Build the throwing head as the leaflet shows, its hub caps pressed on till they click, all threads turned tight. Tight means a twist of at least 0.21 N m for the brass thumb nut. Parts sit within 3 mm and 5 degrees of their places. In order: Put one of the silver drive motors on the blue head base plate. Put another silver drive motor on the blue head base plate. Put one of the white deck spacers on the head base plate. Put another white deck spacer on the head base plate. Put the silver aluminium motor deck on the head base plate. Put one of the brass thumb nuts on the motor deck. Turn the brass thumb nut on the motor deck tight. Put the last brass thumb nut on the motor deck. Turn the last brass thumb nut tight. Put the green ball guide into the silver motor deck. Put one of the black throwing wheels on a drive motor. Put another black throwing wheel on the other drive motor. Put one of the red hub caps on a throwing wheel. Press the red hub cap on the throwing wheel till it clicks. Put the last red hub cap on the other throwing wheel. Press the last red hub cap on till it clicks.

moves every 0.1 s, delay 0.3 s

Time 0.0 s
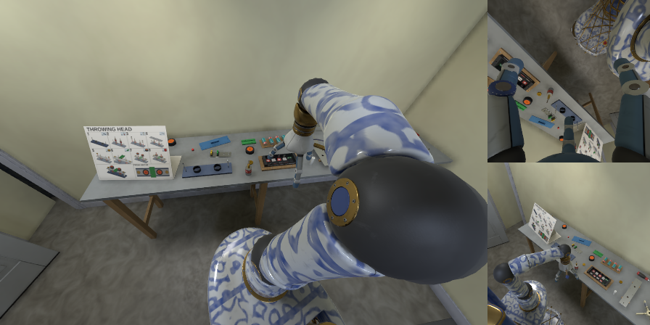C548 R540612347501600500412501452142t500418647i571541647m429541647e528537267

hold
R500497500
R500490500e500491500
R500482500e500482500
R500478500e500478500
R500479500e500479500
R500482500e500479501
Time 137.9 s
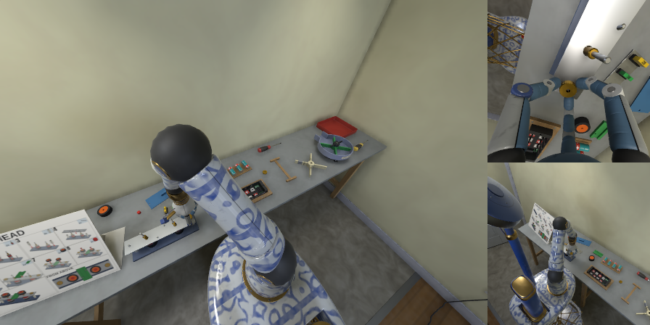C548 R434683332494600497452500588027t500478646i518511646m481511647e471553302

R501499500500502500500m509494496
R501499500499514499500t500508497i492495496
R500499499498528499500i491495496
R500499499497541499500t500507497
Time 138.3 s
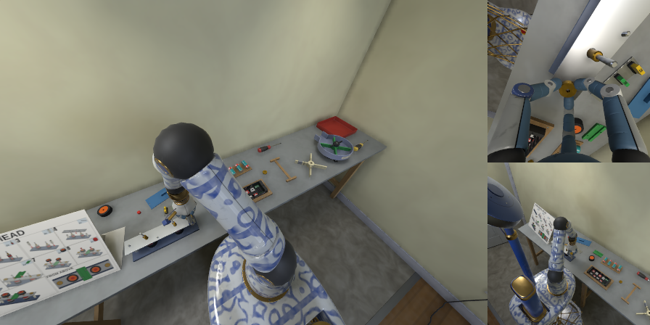C548 R434684332494600497447499585023t500479646i516509645m483510646e471553303

R500499499496550498500m508491495
R500500500496553498500t500507497i488498495m508488494
R500500499496554498500t500508496i486499494m509487493
R500499499497554498500t500509496i485500494m509485493e488504482
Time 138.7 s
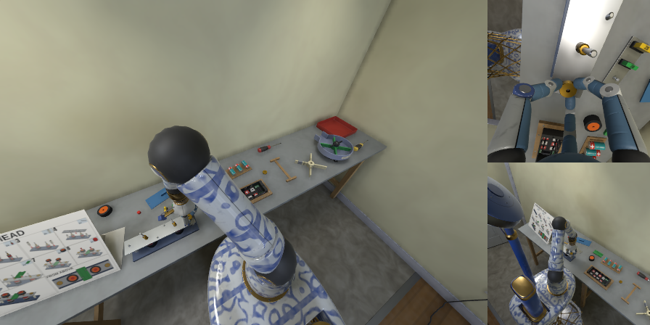C548 R434683332494600497474501597023t500480646i517508646m484513646e470553300

R500499499497554498500m508483493
R500500498496554498500i485502494m507482493
R500500498496552498500i484504494m506480493
R500499500501484501500i483506494m505478493
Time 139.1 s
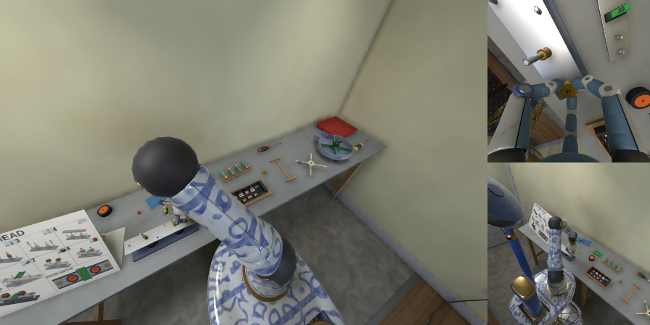C548 R434683332494600497560506580022t500481645i517505645m486515645e465555294

R500499499503462501500i483508495
hold
R500500497500499500500
Ri492496496
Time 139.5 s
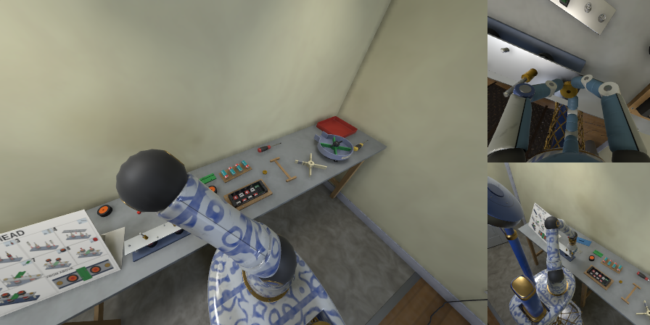C548 R435683333494600497586507551021t500482645i516505645m485515646e463556292

R500499500500500500500i493494496
hold
Rt500510496i494495497
hold
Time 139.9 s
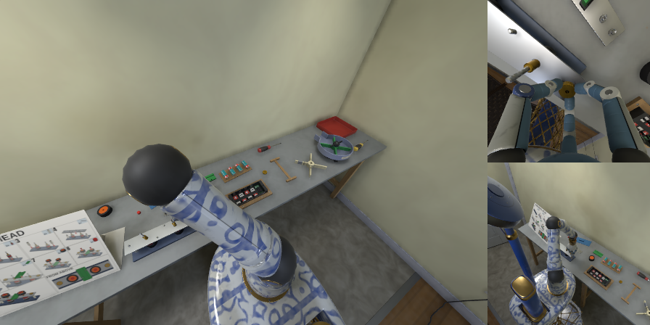C548 R434683333494600497579507561022t500481645i510513644m483512646e463555292

R500500500500500500500
Rt500511495i495495497m510483492
hold
hold
R500500500500500500500t500511495i497496498
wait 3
Rt500510495i498496498m512489493
Rt500505498i499498499m505494497
Rt500499500i500501500m499500500
Ri501501500
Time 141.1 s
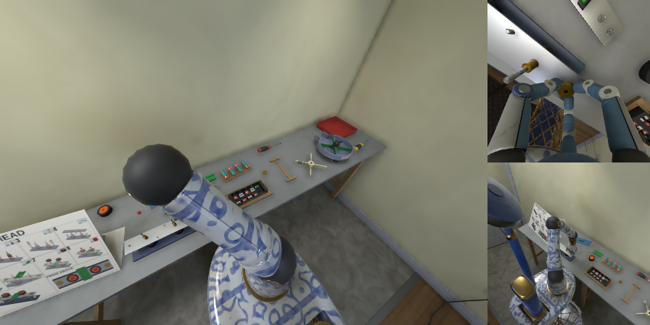C548 R435683334494600497580506560022t500479646i511510644m483511646e463556292

Rt500498500m498500500
Rt500498500i502501500m498500500
Rt500498500m498500500
Rt500499500
Rt500501500i501500500
R500498498500491501500t500501500i505501501
R500496494500479502500t500499500i506501501
R500496494501469502500i506501501
R500497498503461501500i504500501
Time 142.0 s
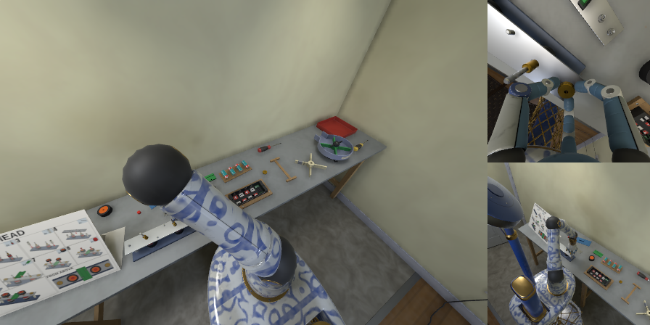C548 R435683334494600497580506560028t500476646i513512644m479513646e463556292

R500498500503458501500
R500499500503457502500m499500500
R500500500503456502500
R500501500503456502500i501500500
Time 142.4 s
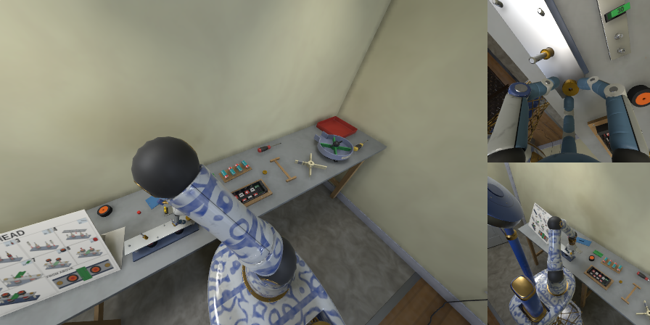C548 R434682332493600497546506589033t500475646i520513646m479513646e467553295

R500503501503462499500
R500506502504469495500m501500500
R499505501504481495500t500504500i497498500m504498500
hold
